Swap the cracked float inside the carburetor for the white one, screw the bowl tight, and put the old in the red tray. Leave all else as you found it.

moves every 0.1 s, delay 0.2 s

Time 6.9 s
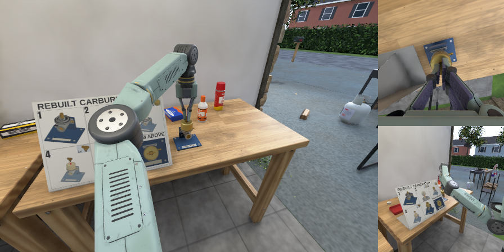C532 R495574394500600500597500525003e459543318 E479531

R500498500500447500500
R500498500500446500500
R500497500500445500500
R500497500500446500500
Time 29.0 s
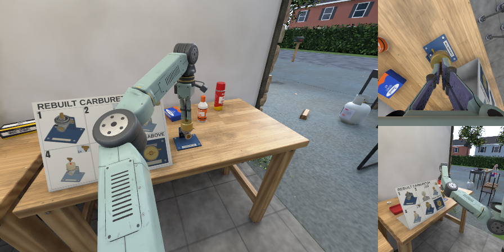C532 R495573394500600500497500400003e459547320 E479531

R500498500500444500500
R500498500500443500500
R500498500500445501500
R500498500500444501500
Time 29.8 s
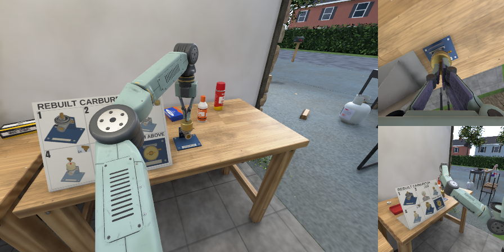C532 R495573394500600500600500507003e459543318 E479531

R500497500500444500500e502497500
R500497500500444500500
R500497500500444500500
R500497500500445500500
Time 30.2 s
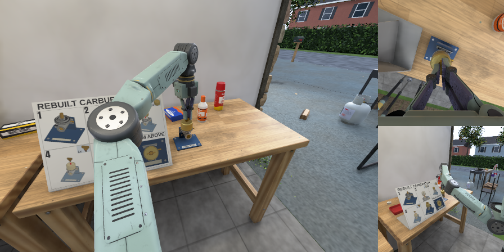C532 R495573394500600500562500579003e459542317 E479531

R500497500500444500500
R500497500500444500500
R500497500500444500500
R500497500500449500500
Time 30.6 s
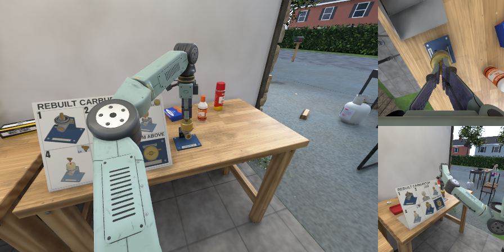C532 R495573394500600500483500598003e460539316 E479531

R500497500500467500500
hold
hold
hold
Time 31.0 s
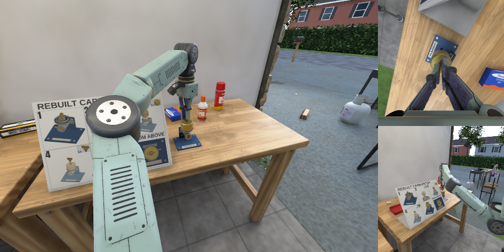C532 R495573394500600500430500572003e460538315 E479531

R500497500500500500513
hold
hold
hold
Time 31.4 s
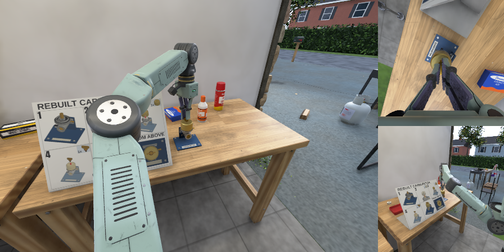C532 R495572394500600500430500571009e461537315 E479531

hold
hold
R500500500500512500520
R500500500500532500500
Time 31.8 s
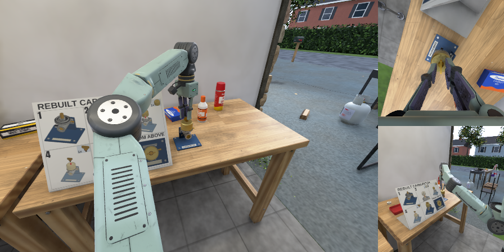C532 R495572394500600500430500572019e461537315 E479531

R500500500500546500500
R500501500500552500500
R500501500500553500500
R500500500500551500500
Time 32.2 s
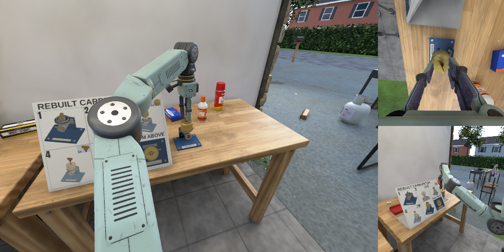C532 R495572394500600500483500599039e460539316 E479531

R500500500500551500500
R500501500500552500500
R500501500500553500500
R500500500501552500500
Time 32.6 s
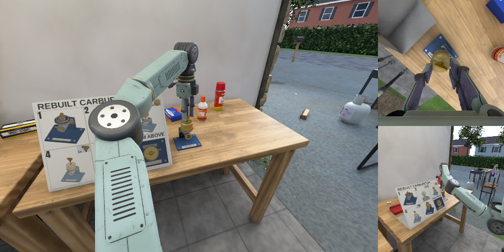C532 R495572394500600500556500583039e460542317 E479531

R500500500500551500500
R500501500500550500500
R501501500500552500500
R500500500500552500500
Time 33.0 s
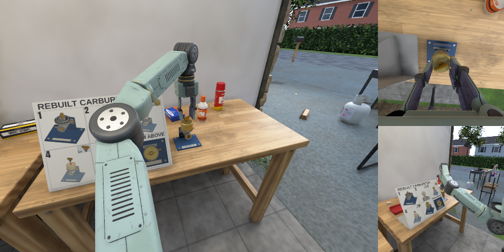C532 R495573394500600500598500520039e459544318 E479531

R500500500500541500500
R500500500500520500500
hold
R500500500
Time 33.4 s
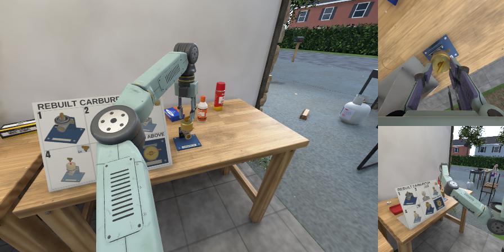C532 R495573394500600500594500465039e459545319 E479531

R500500500500500500473
hold
hold
hold
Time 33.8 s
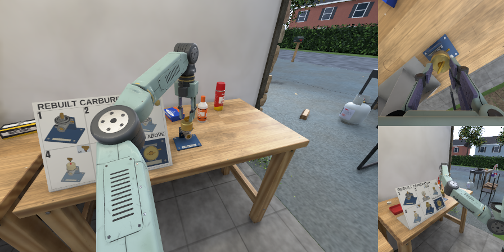C532 R495573394500600500593500464032e459545319 E479531

hold
hold
R499500500500487500494
R499500500500465500494
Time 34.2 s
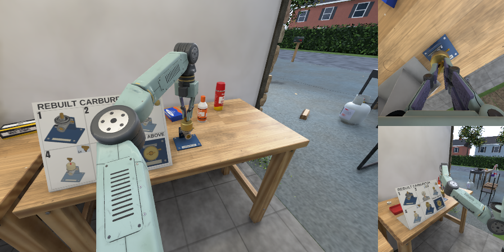C532 R496573394500600500593500464012e459545319 E479531

R499500500500450500494
R500499500500445500493
R500499500500445500500
R500498500500444500500
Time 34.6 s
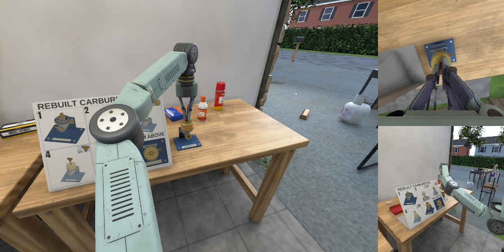C532 R495573394500600500596500527004e459543318 E479531

R500498500500444500500
R501498500500444500500
R501498500500444500500
R501498500500444500500e502497499
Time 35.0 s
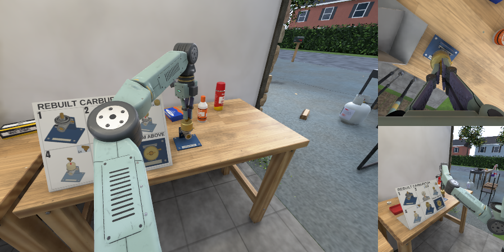C532 R495573394500600500545500589003e459541317 E479531

R501497500500444500500
R501497500500445500500
R501497500500457500500
R500498500500479500500
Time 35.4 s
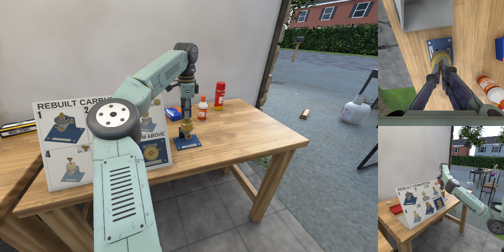C532 R495572394500600500464500593003e460539316 E479531

R500500500
hold
hold
R500501500
R500502500500500500516
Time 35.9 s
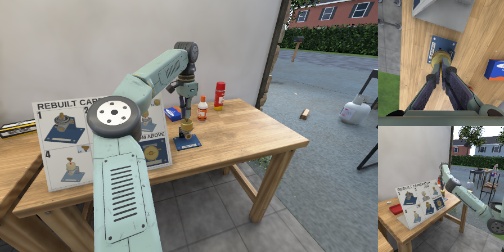C532 R495572394500600500447500585003e460538316 E479531

R500502500
hold
hold
hold
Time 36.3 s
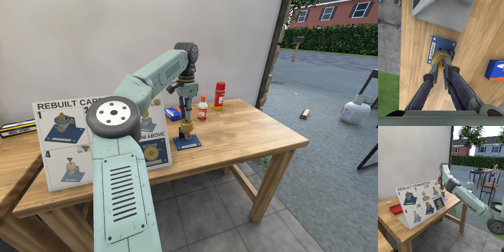C532 R495572394500600500447500585020e460538316 E479531

hold
R500500500500503500540
R500500500500520500540
R500500500500538500540
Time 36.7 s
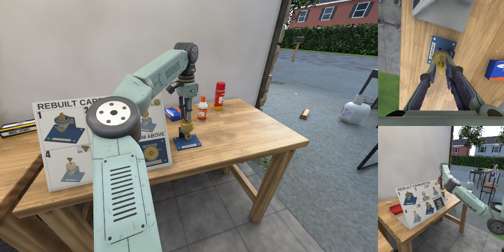C532 R495572394500600500449500586022e460538316 E479531

R500500500500545500540
R500500500500547500536
R500500500500547500500
R500501500500547500500
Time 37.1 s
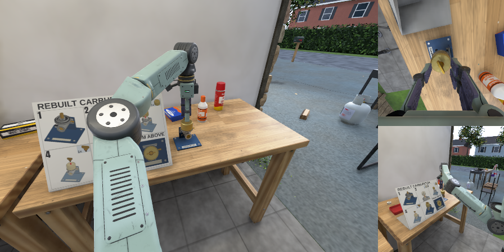C532 R495572394500600500509500600051e460540317 E479531

R500500500500547500500
R500500500500547501500
R500500500500547500500
R500501500501544500500
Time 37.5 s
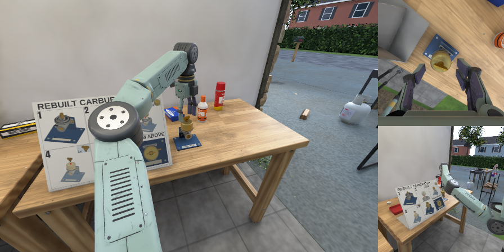C532 R495572394500600500572500570070e460542318 E479531

R499503501508531502500
R499505500515515503500
R499505499518508503500
R500506499518507503500e467503481
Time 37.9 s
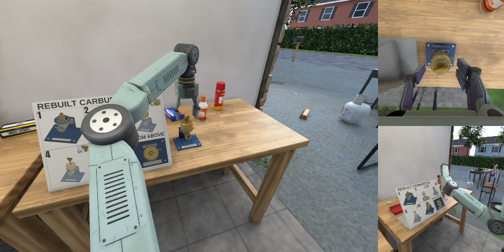C532 R495574394498599511595498530070e452543314 E479531

R501506499518506503500e469513486
R500506500518506502500e470517487
R499506500518506502500e473512484
R500506500518506503500e475509482
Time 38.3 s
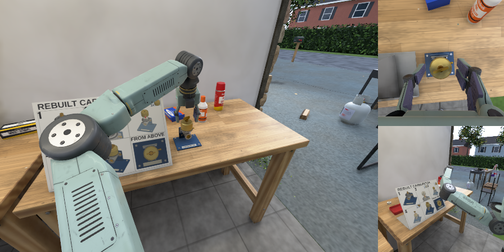C532 R495576394496593538598496520070e439547308 E479531

R501506500518507503500
R500506500518507503500
R499506499518507502500
R500506499518507502500
